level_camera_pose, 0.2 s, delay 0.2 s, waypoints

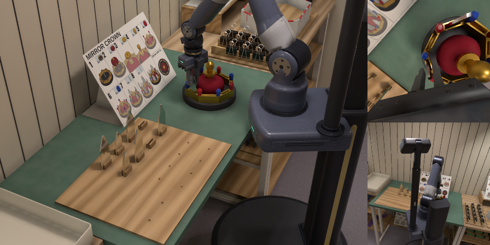R 30 1015 1673, 0 100 0, 76 0 65, 20. Base. Camera 1119, 0 59 81, 100 1 0
R508754668500600500576500565020 B500500500

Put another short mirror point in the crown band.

R508751668500600500576500565020 B501500500
